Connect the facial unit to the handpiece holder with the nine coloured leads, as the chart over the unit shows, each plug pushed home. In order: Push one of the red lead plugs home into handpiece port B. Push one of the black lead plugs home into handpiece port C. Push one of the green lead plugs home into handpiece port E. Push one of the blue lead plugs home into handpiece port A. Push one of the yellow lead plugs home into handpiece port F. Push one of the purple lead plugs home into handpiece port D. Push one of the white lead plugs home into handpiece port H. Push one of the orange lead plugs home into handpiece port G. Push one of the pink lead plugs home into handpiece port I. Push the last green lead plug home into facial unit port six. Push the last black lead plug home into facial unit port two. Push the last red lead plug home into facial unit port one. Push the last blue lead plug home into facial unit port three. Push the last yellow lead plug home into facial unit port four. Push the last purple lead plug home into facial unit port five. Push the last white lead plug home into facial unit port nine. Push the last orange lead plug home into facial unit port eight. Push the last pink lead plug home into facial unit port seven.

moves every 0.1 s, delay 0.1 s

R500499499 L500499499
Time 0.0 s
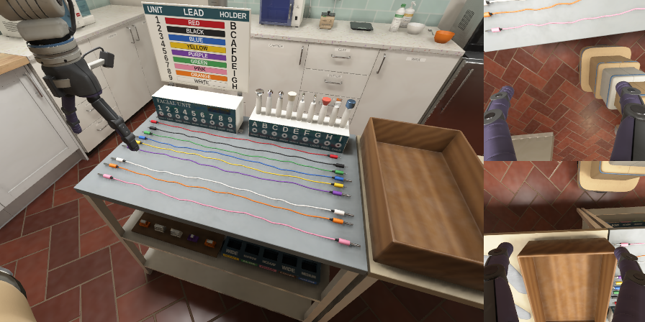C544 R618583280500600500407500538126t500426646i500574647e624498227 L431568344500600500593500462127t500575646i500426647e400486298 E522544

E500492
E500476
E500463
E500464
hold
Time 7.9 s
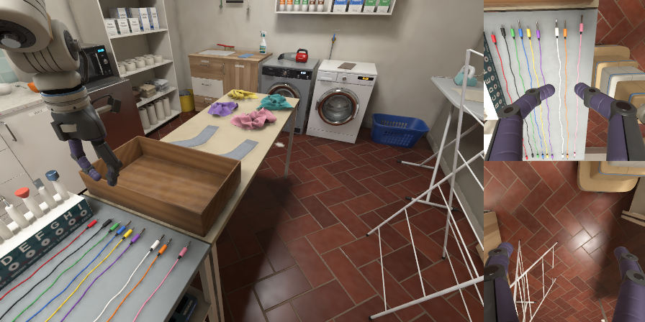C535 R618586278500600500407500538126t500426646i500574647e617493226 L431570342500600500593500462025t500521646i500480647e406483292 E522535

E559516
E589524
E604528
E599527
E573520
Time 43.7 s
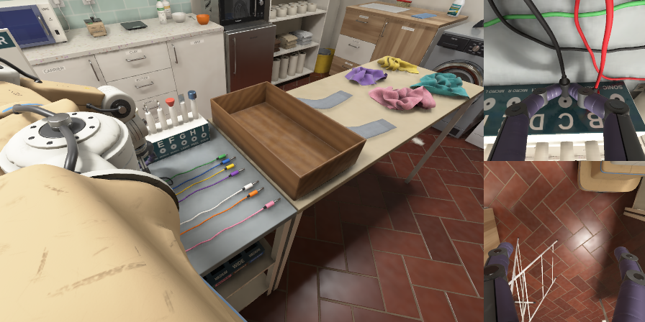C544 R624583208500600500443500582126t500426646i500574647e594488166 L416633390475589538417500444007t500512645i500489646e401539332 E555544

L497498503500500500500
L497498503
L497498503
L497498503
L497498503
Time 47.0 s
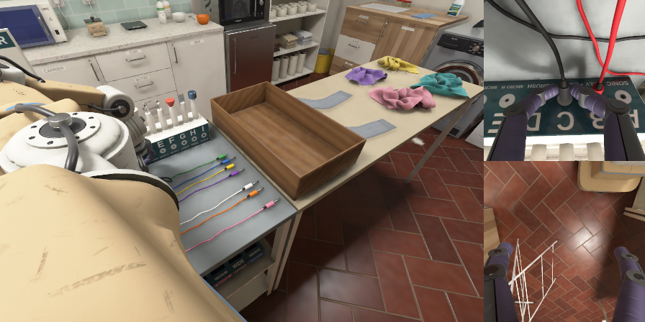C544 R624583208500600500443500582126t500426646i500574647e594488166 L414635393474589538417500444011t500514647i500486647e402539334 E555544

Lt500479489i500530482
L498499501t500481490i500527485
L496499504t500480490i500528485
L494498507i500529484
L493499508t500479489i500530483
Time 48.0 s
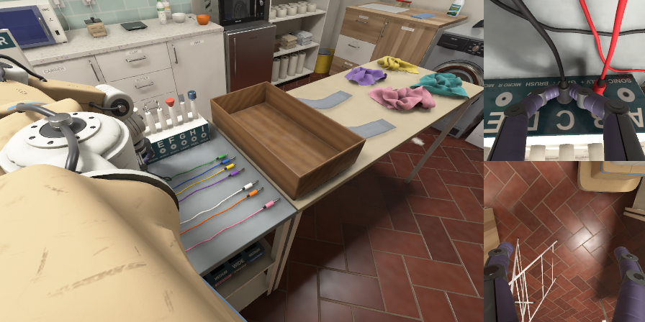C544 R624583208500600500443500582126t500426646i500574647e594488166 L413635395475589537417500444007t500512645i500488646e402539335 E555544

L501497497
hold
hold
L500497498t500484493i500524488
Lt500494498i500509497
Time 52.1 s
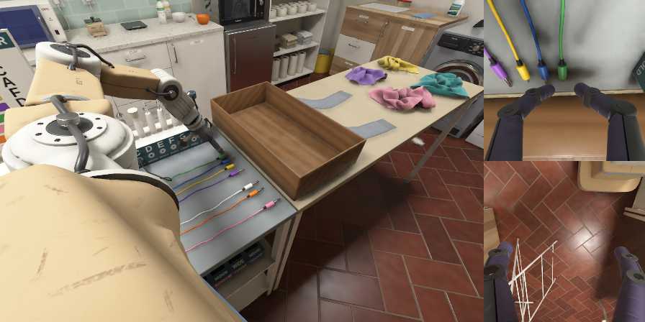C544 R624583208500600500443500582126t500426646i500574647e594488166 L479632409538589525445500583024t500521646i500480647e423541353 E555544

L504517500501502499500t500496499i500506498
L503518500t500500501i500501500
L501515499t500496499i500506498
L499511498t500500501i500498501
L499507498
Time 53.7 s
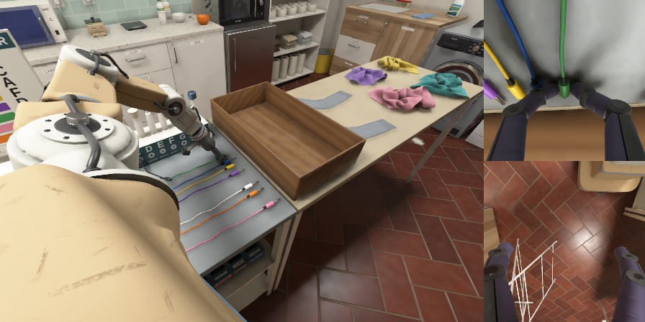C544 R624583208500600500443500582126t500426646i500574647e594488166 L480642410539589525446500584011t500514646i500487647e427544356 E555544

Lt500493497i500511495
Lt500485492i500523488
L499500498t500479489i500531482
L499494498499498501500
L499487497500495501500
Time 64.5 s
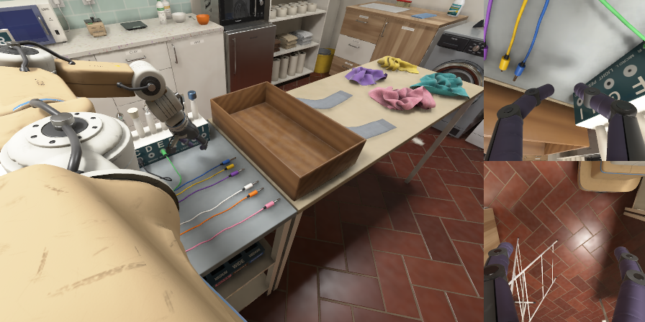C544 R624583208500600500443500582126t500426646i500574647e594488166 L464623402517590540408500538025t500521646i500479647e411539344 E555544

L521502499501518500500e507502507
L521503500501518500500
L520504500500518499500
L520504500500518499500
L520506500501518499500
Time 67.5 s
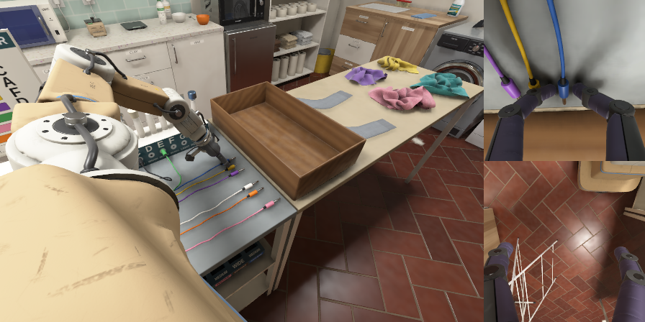C544 R624583208500600500443500582126t500426646i500574647e594488166 L484642403538589525444500583020t500518646i500482646e426543356 E555544

Lt500496500i500504500
Lt500494500i500506500
Lt500494500i500506500
Lt500494500i500505500
Lt500498499i500502499
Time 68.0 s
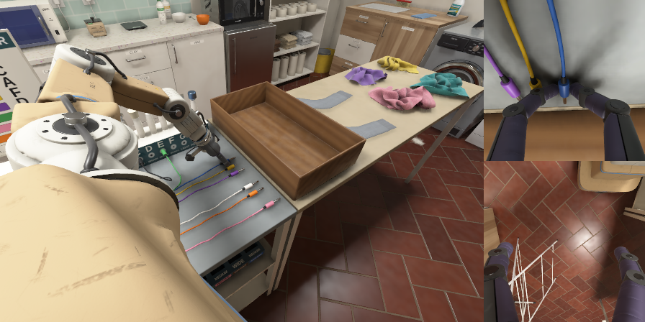C544 R624583208500600500443500582126t500426646i500574647e594488166 L484642403538589526444500583011t500514647i500486647e426543356 E555544

Lt500490496i500514494
Lt500483491i500525487
L499499497t500478489i500530483
L499491497499499500500t500479489
L497480497500496500500t500480490i500528484
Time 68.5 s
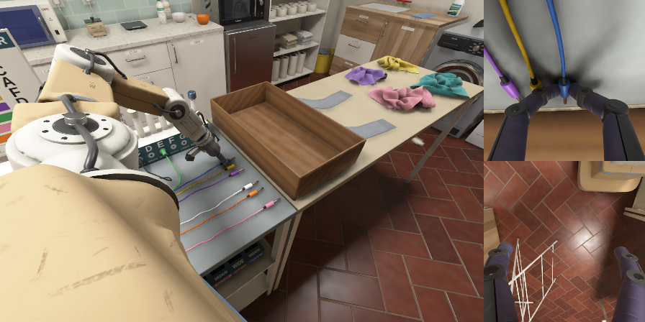C544 R624583208500600500443500582126t500426646i500574647e593488166 L484642403538589525444500583007t500511645i500489646e425543355 E555544

L493469495500490500500t500487494i500520490
L489465491500485500500t500491496i500514494
L484467488500482500500t500489495i500517492
L479471486500482500500t500486494i500520490
L475476485500483500500t500484492i500523488e479498482
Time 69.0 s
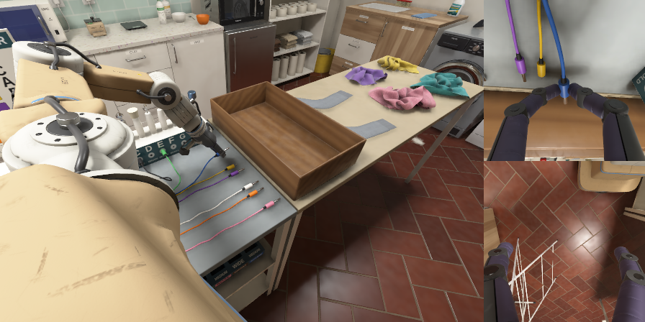C544 R624583208500600500443500582126t500426646i500574647e594488166 L478626399531589534426500567007t500512646i500488646e413538347 E555544

L473480484499483500500t500482491i500526486e480500481
L471483483499483500500t500480490i500529484e482500481
L470486483500483500500
L468489482500482501500
L467491482500482501500
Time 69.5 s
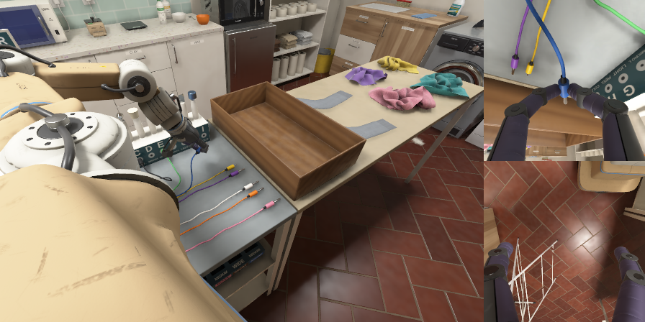C544 R624583208500600500443500582126t500426646i500574647e594488166 L462617391518589542408500539006t500511645i500489646e403537335 E555544

L468494483500483500500
L467495483499483500500t500483491i500526486
L467497483499483500500t500486494i500522490e489497480
L467499483500483500500t500488495i500519492e490499482
L466501483500482500500t500492496i500514494e491497481
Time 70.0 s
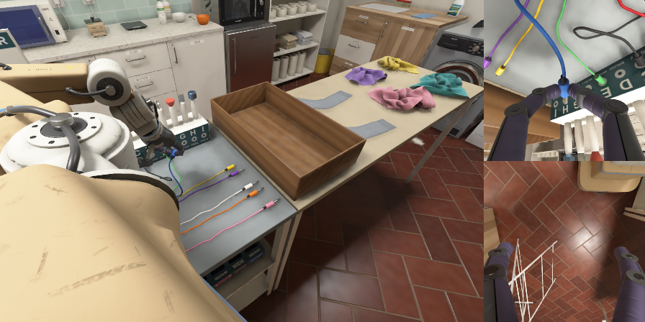C544 R624583208500600500443500582126t500426646i500574647e594488166 L444615382504589545400501507007t500511645i500488646e396535324 E555544

L466503484500482500500t500491496e493496484
L467505485500483501500e494497485
L467507485500483501500e494500485
L467508487500483500500
L466511488500482500500
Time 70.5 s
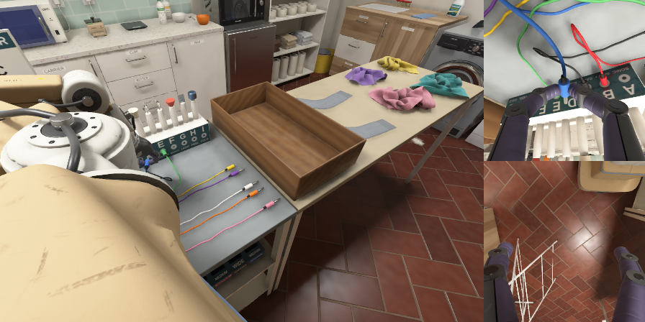C544 R625584208500600500443500582126t500426646i500574647e594489166 L425619374488589544404500474008t500512646i500488646e392535313 E555544

L468513490500482500500
L469516493500484500500
L470521497500486500500
L471522501500489501500t500489496i500516493e500516496
L478519506500494501500t500487495i500519491e501515500
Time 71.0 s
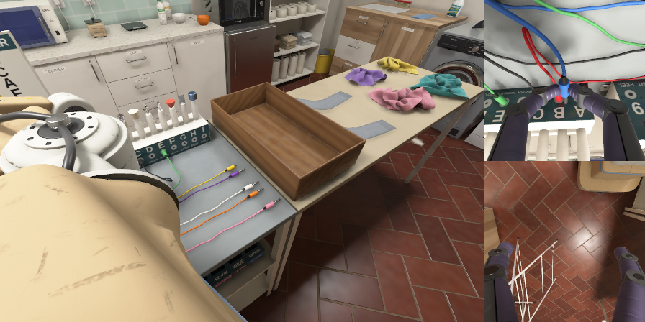C544 R625584208500600500443500582126t500426646i500574647e594489166 L407629371476589538416500446008t500512646i500488646e391540310 E555544

L486514508t500485493i500522489
L494506505t500483492i500525487
L498500500t500481490i500528484
Lt500485493i500523488
Lt500491496i500514494
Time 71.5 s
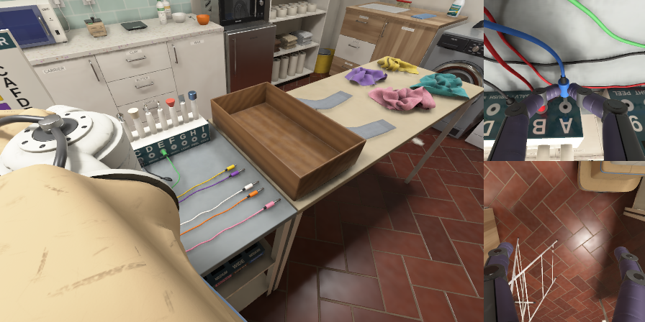C544 R625583208500600500443500582126t500426646i500574647e594488166 L402634374474589537418500443006t500511646i500489646e391542310 E555544

Lt500492496
L499498500500501500500t500488495i500518492
L497498503501502499500t500487494i500519491
L496497504501503499500t500486494i500520490
L496498504
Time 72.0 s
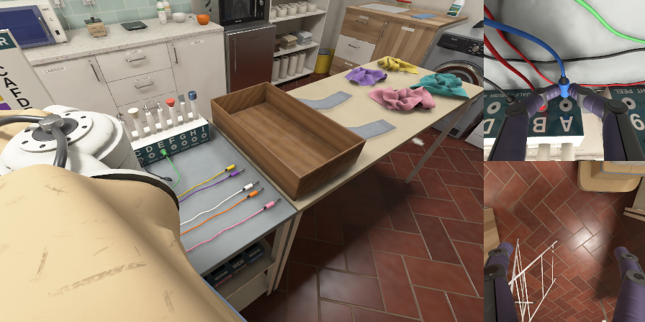C544 R625583208500600500443500582126t500426646i500574647e594488166 L401634375476589538416501445007t500512646i500489646e391542309 E555544

L496498504
L496499505
L495499505
L496498504
L497498503
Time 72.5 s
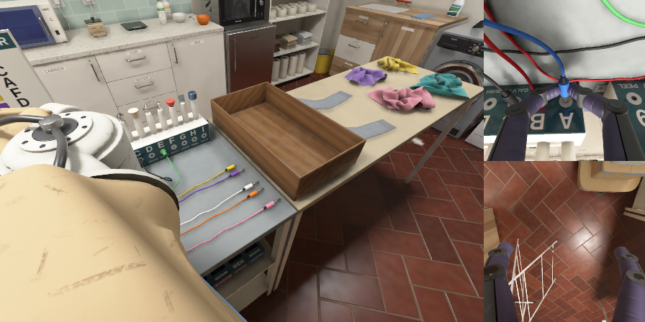C544 R625583208500600500443500582126t500426646i500574647e594488166 L399634378476589538416501446007t500512646i500489646e391542311 E555544

hold
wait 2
Lt500492497i500513495
Lt500499499i500502499
Lt500502500i500498500
Lt500503500i500496500
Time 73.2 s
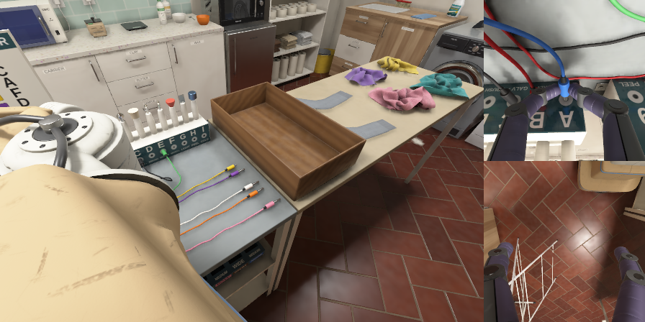C544 R625583208500600500443500582126t500426646i500574647e594488167 L398634379476589539416501446010t500513646i500487647e391542311 E555544

Lt500506500i500494500
Li500494500
Li500496500
hold
hold
hold
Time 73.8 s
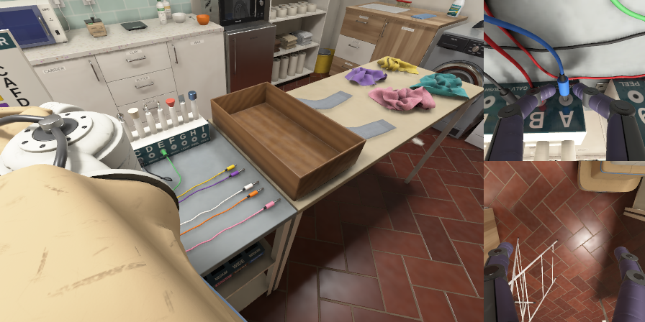C544 R625583208500600500443500582126t500426646i500574647e594488166 L398634379476589539416501446022t500519646i500481647e391542311 E555544

L500499498500499500500
L501501498
L501501498500498500500
hold
hold
L500500498
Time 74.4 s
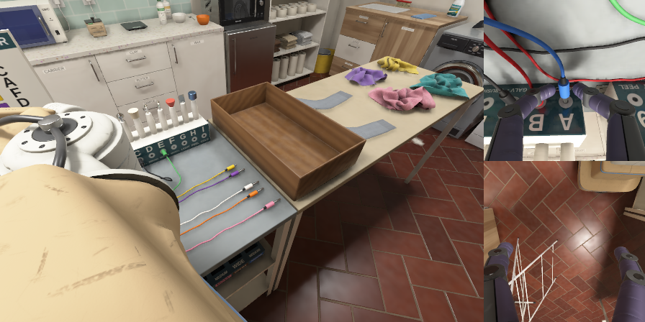C544 R625583208500600500443500582126t500426646i500574647e594488166 L399634378475589538417501444022t500519646i500481647e392542312 E555544

hold
hold
hold
Lt500495500i500505500
hold
Lt500495500i500505500
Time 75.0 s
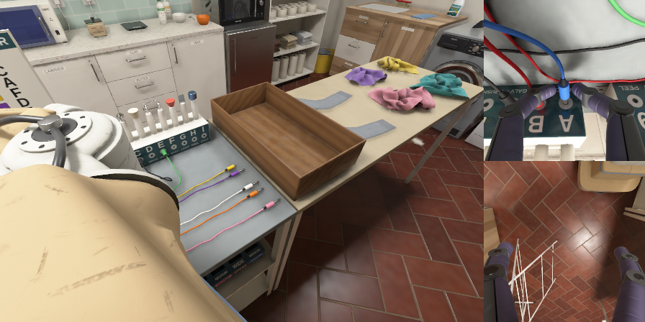C544 R625583208500600500443500582126t500426646i500574647e594488166 L399635378475589538417501444016t500516646i500484647e392542312 E555544

Lt500495500i500505500
Li500505500
Lt500491496i500515494
Lt500482490i500528484
Lt500480489i500531482
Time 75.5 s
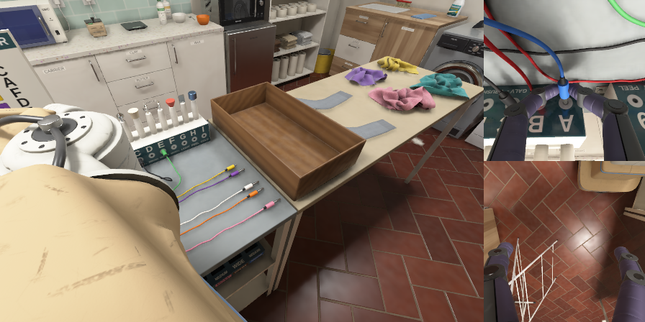C544 R625583208500600500443500582126t500426646i500574647e594488166 L399635378475589538417501444008t500512645i500487646e392542312 E555544

L498499502500501501500t500483491i500527485
L493499507t500482491i500528485
L490499512500501500500
L488499516t500481491i500529484
L490499514
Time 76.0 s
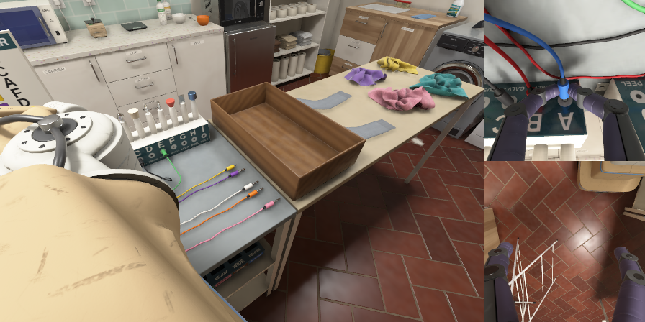C544 R625584208500600500443500582126t500426646i500574647e594489167 L396635382476590537416500446007t500511645i500488646e392542315 E555544

L491500512
L496500505e500505499
L499499500e498504496
L500499498
L501499497
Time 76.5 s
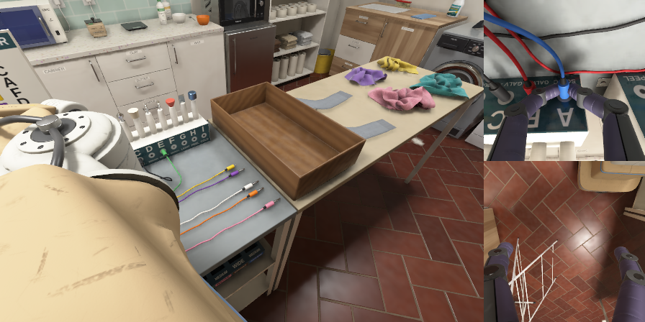C544 R625583208500600500443500582126t500426646i500574647e594488167 L396634383475589538416500445007t500511645i500488646e392543314 E555544

hold
hold
Li500528485
hold
hold
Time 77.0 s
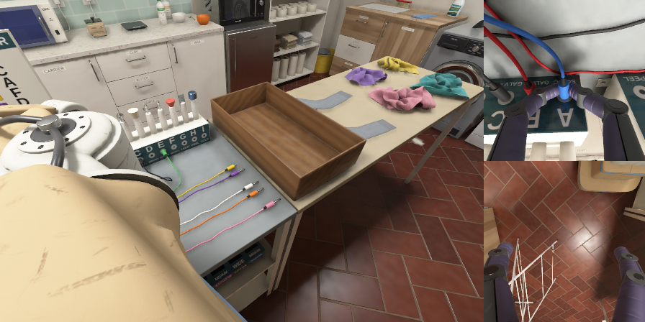C544 R625583208500600500443500582126t500426646i500574647e594488166 L396634382475589538416500445008t500512646i500487646e392543313 E555544

Lt500490496i500515494
L500499498t500501500i500501500
Lt500502500i500498500
Lt500504500i500496500
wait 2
L503486498t500504500i500496500
L508474498500501500500t500504500
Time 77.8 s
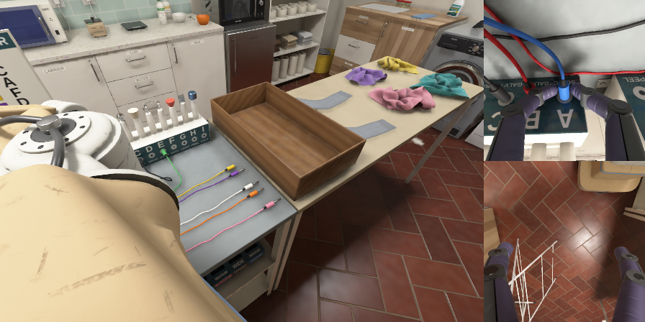C544 R625583208500600500443500582126t500426646i500574647e594488166 L396634382475589538416500445017t500516646i500483647e392542313 E555544

L518474497500507500500i500497500
L528480498500513500500t500502500
L533486500500516500500i500499500
L534492501500518500500
L535495502500519500500e502501504
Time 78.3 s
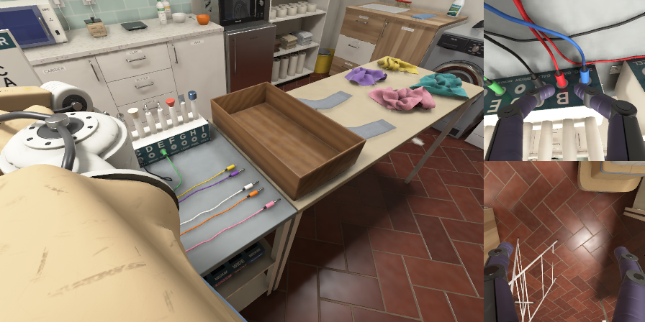C544 R625583208500600500443500582126t500426646i500574647e594488167 L409623382483589542407500463025t500521646i500480647e392537314 E555544

L535496503500518500500e503504507
Re499501500 L534497503500518499500
L535498503500519499500
L535498504500518500500
L535498505500518500500
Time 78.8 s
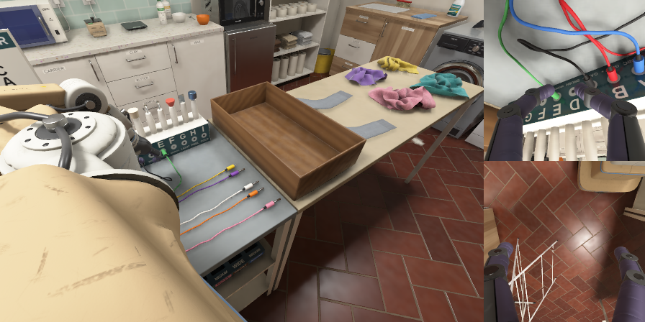C544 R625583208500600500443500582126t500426646i500574647e594488166 L429622384499589545400499498025t500521646i500480647e394538319 E555544

L535499505500518499500
L535500505500518499500
L535500505500518499500
L535501506500519500500
L535501506501518500500
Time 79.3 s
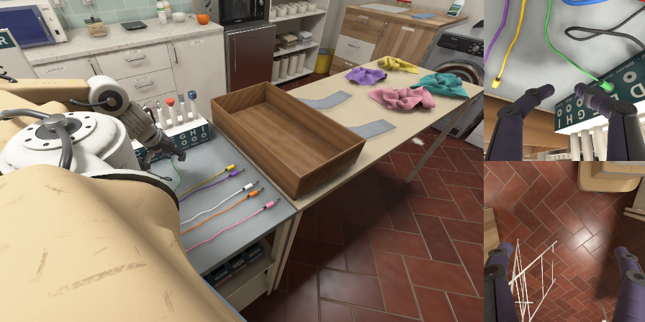C544 R624583208500600500443500582126t500426646i500574647e594488166 L449623388514589543405500532025t500521646i500480647e399539330 E555544

L535501506501518499500
L535502506500518499500e513506520
L534502506500518500500
L534503506500519500500
L534505506500518500500
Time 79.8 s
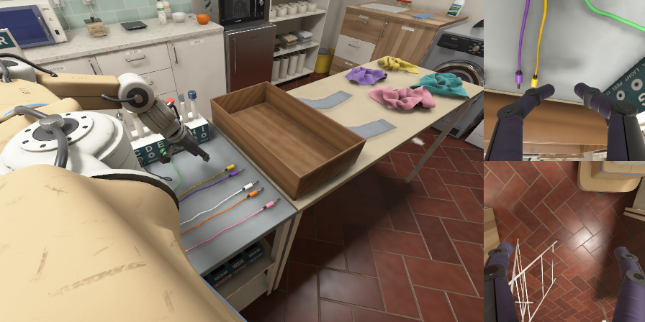C544 R624583208500600500443500582126t500426646i500574647e594488166 L470625392528589535422500563025t500521646i500480647e408541341 E555544

L533506506500518499500
L533507507500517499500
L525510505501512500500
L517511502501507500500
L508506500
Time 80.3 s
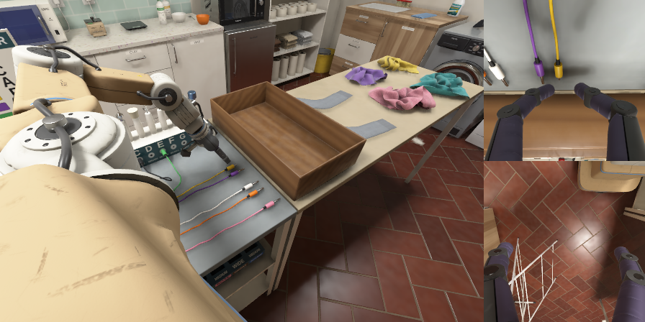C544 R624583208500600500443500582126t500426646i500574647e593488166 L486631395537589526444500583025t500521646i500480647e419541351 E555544

hold
hold
hold
L502509498500499500500i500501500
L505518498t500496499i500507498
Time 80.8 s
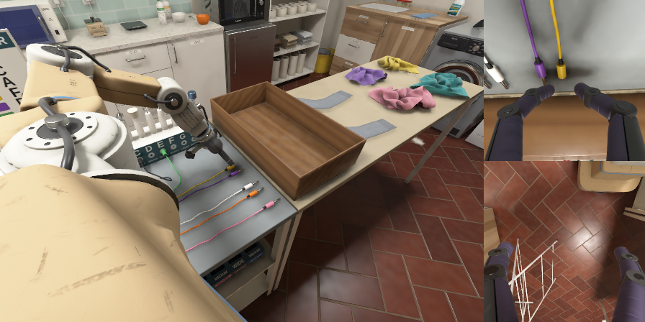C544 R624583208500600500443500582126t500426646i500574647e594488166 L487632395538589526444500583025t500521646i500480647e421541353 E555544

L504518499500499500500t500501500i500501500
L501515499t500495499i500507498
L499511498t500501501i500499501
L499507498t500497500i500505499
L499503499t500501501i500497501
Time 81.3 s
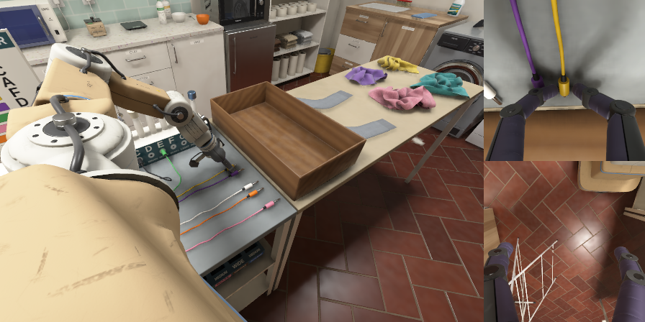C544 R624583208500600500443500582126t500426646i500574647e593488166 L489642395537589526443500582017t500518646i500485646e425543355 E555544

Li500496501
Lt500502501i500496501
Li500497501
Li500497501
Lt500497501i500503501
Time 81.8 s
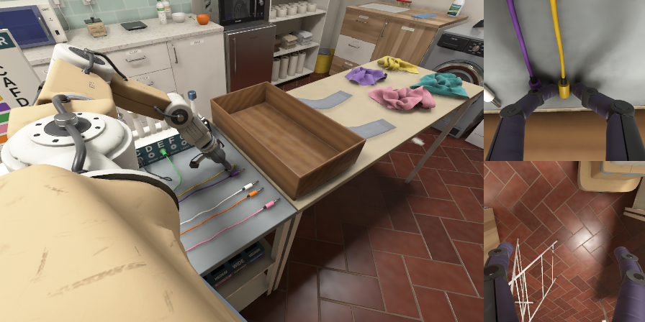C544 R624583208500600500443500582126t500426646i500574647e594488166 L489642396537589526443500582018t500518645i500484646e426543355 E555544

hold
Lt500496500i500504500
Lt500494500i500505500
Li500505500
Lt500499500i500501500
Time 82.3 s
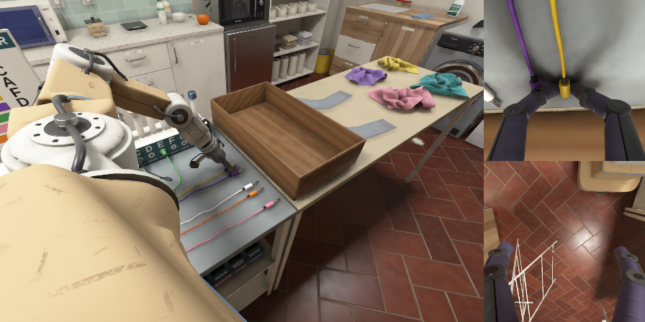C544 R624583208500600500443500582126t500426646i500574647e594488166 L489642396537589526443500582011t500514646i500487647e425543355 E555544

Lt500492496i500512494
Lt500484492i500523488
L499501498t500478489i500530483
L499495497499498500500t500480490i500528484
L499487497499495500500t500480490
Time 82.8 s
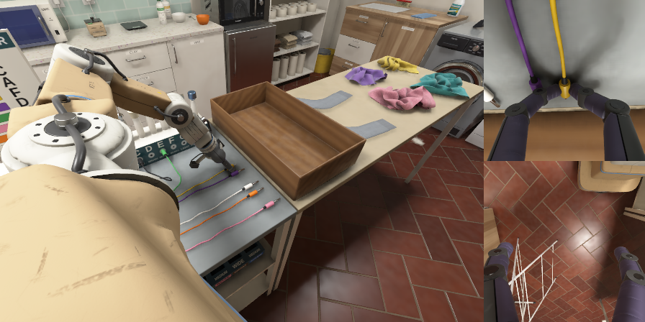C544 R624583208500600500443500582126t500426646i500574647e593488166 L489642395537589526443500582007t500513645i500490646e425543355 E555544

L498479498500489500500t500483492i500525487
L497476498500485500500t500489495i500516493
L494475498500482500500t500491496i500514494
L492477498500482500500t500488495i500517492
L489480499500483500500t500486494i500520490
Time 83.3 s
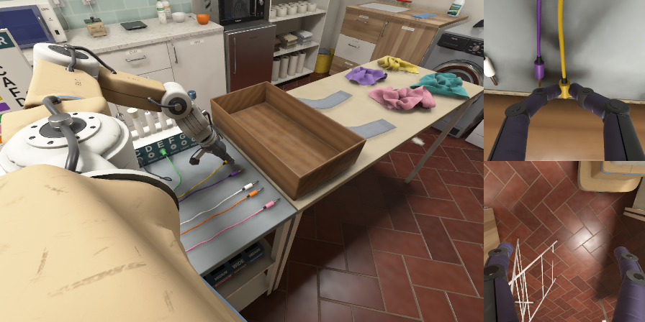C544 R624583208500600500443500582126t500426646i500574647e593488166 L486631395530589534424500565007t500513645i500489646e420541352 E555544

L485481499500482500500t500484493i500523488
L482483498500482500500t500482491i500526486
L481486498500482501500t500480490i500528484
L480489499500482501500
L479492500500482500500i500529484
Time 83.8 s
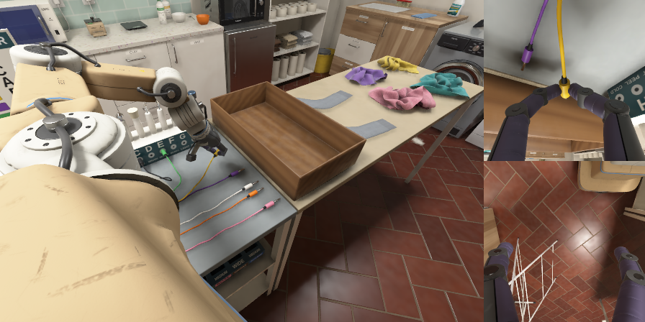C544 R624583208500600500443500582126t500426646i500574647e594488166 L477623395517589542407500536006t500512645i500490646e417540350 E555544

L478494500500482500500t500483492i500525487e499502498
L477496501500481501500t500489495i500517492e500503500
L478498501500482501500t500491496i500514494
L479499502500482500500t500488495i500518492
L478502502500482500500t500491496i500513494
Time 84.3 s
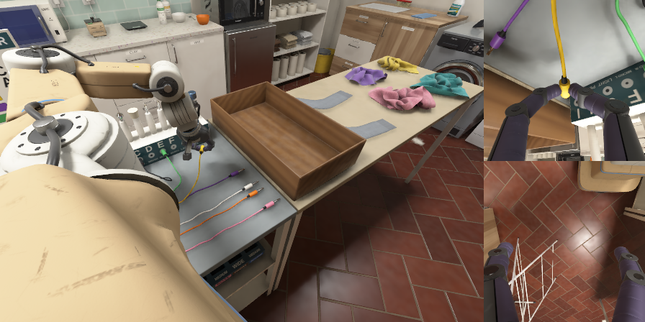C544 R624583208500600500443500582126t500426646i500574647e594488166 L465622396501589545400501502007t500513645i500489646e416541349 E555544

L478503502500482501500
L479505503500482501500
L480507504501482501500
L480509505501482500500
L482510507500483500500
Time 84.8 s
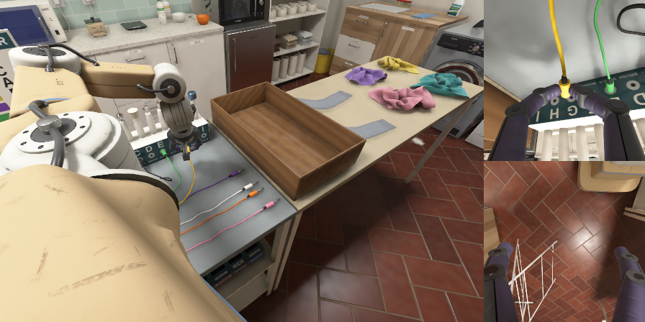C544 R624583208500600500443500582126t500426646i500574647e594488166 L453625398486589543405500468008t500513645i500489646e418541350 E555544

L484511508500482500500
L485512509500483500500t500490496i500515493
L486512512500489500500t500488495i500518492
L488511512t500485494i500521490
L492506507t500483493i500524488
